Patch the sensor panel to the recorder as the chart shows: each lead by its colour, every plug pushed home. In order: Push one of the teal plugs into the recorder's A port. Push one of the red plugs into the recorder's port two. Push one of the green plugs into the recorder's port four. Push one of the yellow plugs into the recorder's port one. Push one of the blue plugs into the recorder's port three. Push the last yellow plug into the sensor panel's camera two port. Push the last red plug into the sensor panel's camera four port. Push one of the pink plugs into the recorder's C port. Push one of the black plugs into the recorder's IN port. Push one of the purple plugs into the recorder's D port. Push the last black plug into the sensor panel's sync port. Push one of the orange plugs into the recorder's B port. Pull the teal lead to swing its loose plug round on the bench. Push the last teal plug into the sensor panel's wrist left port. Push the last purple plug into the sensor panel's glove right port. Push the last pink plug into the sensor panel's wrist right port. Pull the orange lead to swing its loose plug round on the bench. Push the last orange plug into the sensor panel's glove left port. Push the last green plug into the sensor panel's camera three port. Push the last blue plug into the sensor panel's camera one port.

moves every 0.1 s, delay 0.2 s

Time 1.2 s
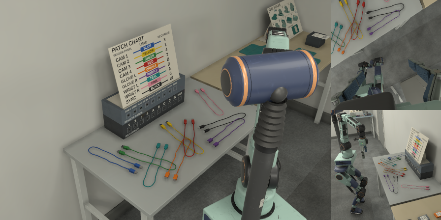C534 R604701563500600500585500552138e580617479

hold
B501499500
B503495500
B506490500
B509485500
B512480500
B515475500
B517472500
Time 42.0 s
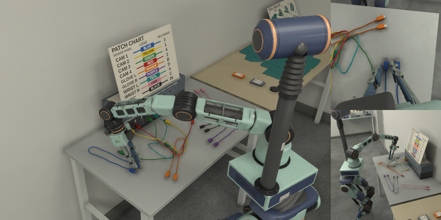C534 R467780553536593489473499404028e520688531

R500501500
R500501500
hold
hold
R500501500500500500493
R500500500500500500472
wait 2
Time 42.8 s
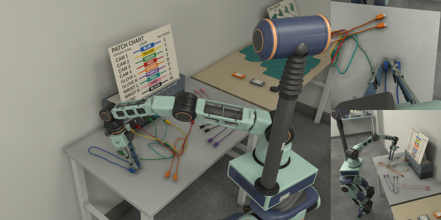C534 R467781553536593489473500404026e520689531

hold
R500498500
R498488501500499500500
R497476504500496500500
R501468513500485500500
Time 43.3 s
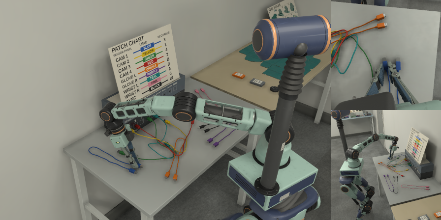C534 R467781553536593489473499404014e520689531

R506468522500475499500e503485494
R509475526500469499500
R511484528500467499500
R512489528501467499500
R511492527501468500500
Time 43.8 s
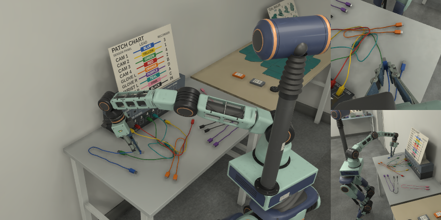C534 R468767559538593499499499400014e522681529

R511493526501467500500
R511495525500467500500
R510496524501467500500
R510496524501467500500
R510496523501468500500
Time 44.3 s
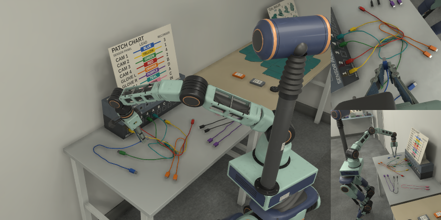C534 R475762574532592521557499418014e527665523

R510497523500468500500
R509498523500468500500
R510497524500467500500
R510497524500468500500
R510498525501467500500
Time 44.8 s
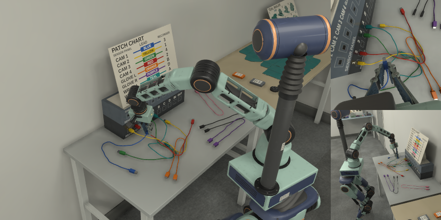C534 R481761588511592537596500472014e537650524

R509499527501467500500
R508501527500468500500
R506505530500467500500
R502511531500467500500
R493519528499470501500
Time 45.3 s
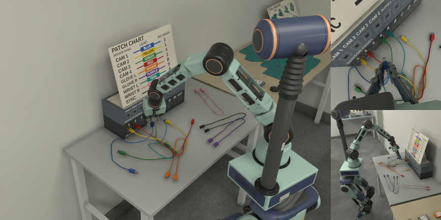C534 R486760602488592538595499532014e549639536

R485526524499474501500
R482524519500484501500
R485517514
R491508507
hold
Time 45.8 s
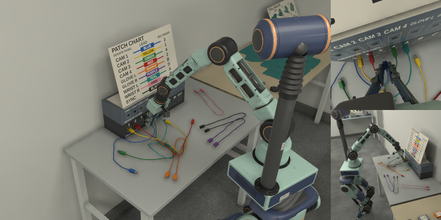C534 R481770616471592527568500573014e555646561

hold
hold
R499501500
R498501501
R496501502
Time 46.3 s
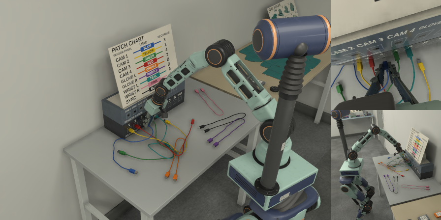C534 R479772617470592527568500574014e553648563

R495501503
R496501503
R496500503
R496500504
R495500504
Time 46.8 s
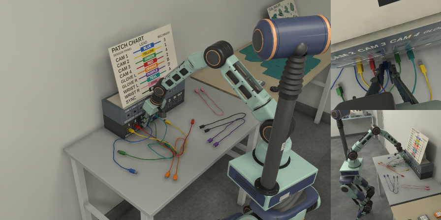C534 R477773619471592527568500574014e552650564

R495500505
R495500505
R493500506
R492500507
R492500507
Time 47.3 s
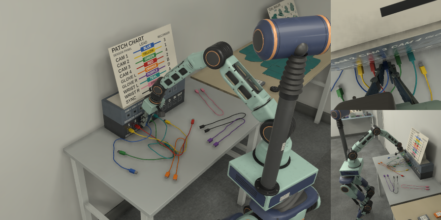C534 R476773620471592526568500574014e552651565

R492501507
R491501508
hold
R491501508
hold
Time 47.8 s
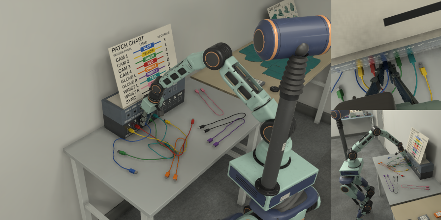C534 R475772621472593526568500574014e551653566

hold
R495501504502499502514
R499501501
R500501500501500502500
R503500498
R502494498
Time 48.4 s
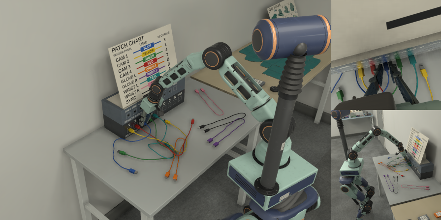C534 R475773621471592526567500574026e551652565

R504489497
R513480498
R524474501501500501500
R538482513502499502500
R549496525503499503500
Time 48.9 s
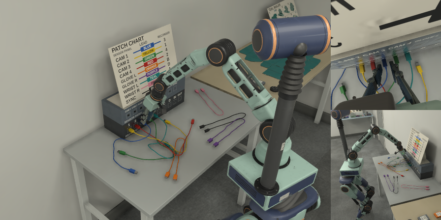C534 R479766620470592527567500574028e555647564

R552508531503499504500
R547512529503498505500
R533518520503499503500
R519521511
R506514504500500500500
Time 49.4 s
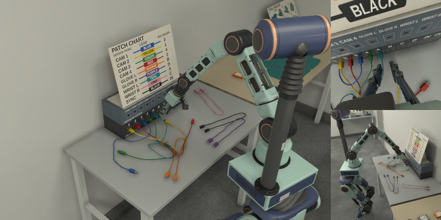C534 R503767632463587532566501575028e572640570

hold
R501500500
R500501499500500500500
hold
R500501500
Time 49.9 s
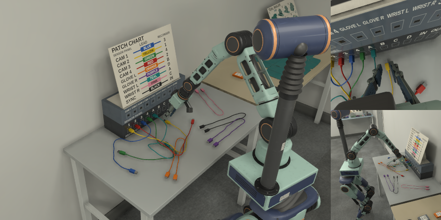C534 R506771634463587532566500575028e574642574

R500506500
R500512501
R500516501
R500517500
R500515499
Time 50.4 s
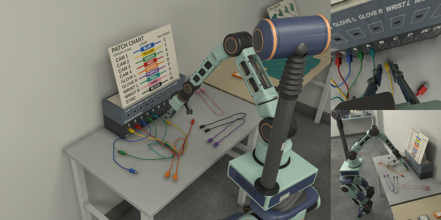C534 R506775634463587532566501575028e573644576

R500511500
R501507500
hold
R500502500
hold
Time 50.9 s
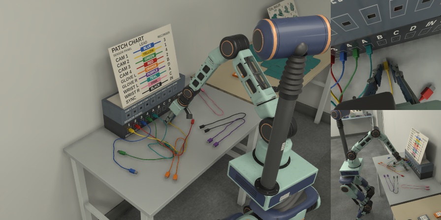C534 R507781634462587532566500575028e570648578

hold
R500501500500500500490
R499500500500500500490
R499500500500500500474
hold
R500500500
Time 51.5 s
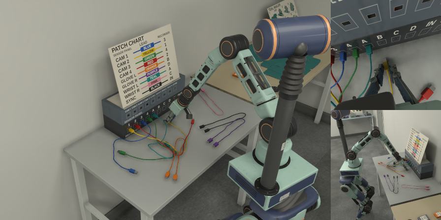C534 R506781634463587532566500575016e569648577

R500498499
R501489498
R501477495
R497465489
R490460482
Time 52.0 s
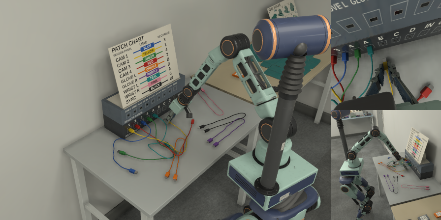C534 R506779634462587532566500575014e570646577

R480461473499501499500
R473465467
R469469463
R468472462
R465474462500501500500
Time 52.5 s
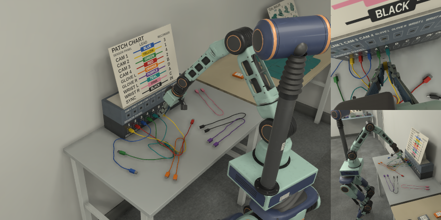C534 R497758621463587532566500575014e571634561

R463478467
R462489482e483506489
R463501499
R471508510499500500500
R481507511
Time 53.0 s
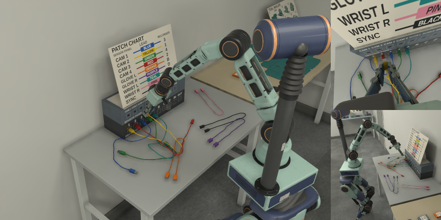C534 R480747605464587533567500574014e563632546

R491503508
hold
hold
hold
R499500500
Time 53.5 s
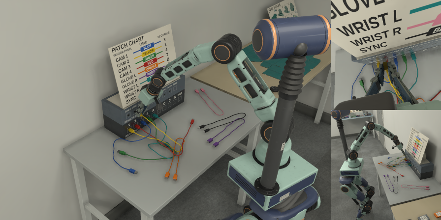C534 R471750610464588532567501574014e557637551

R498500501
R498500502
R497500503
R496500503
R496500503
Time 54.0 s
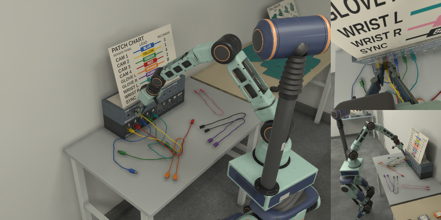C534 R470750610464588532567500574014e557638551

R496501503
R495501504
R494501505
R494501504
R494501505
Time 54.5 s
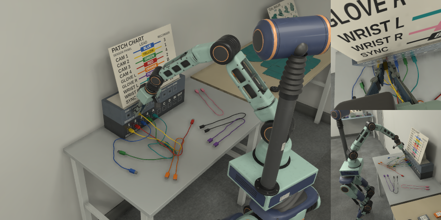C534 R469750612464588532567500574014e556639552

R492501506501500501500
R491501507
R492501507
R491501508
hold
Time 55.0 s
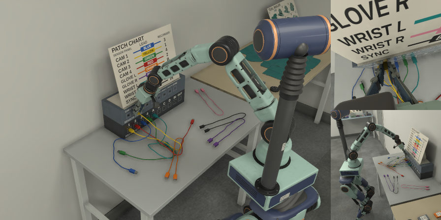C534 R468750613465588532567500574014e555640553

hold
R496501504502500502514
R499501500
R501501499
R502500498
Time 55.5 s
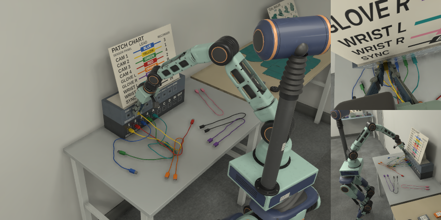C534 R467750613465588532567500574018e555641553

R503495498
R505490496
R514481495500501500500
R526478495499503500500
R541490505500510500500
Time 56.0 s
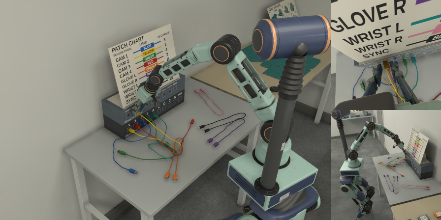C534 R469747611464587533567500574028e556638551

R551511516500518500500
R553524521500524500500
R554526522500528499500
R555527521500531499500
R555527522501532499500
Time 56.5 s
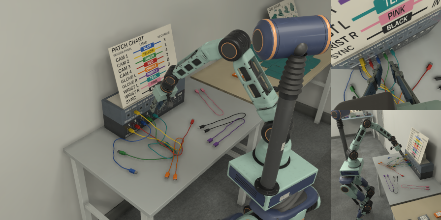C534 R490748616472587540583501556028e562631544

R554527522501532499500
R553527522501530499500
R552527521501526499500
R549525519501522500500
R539520515501515500500
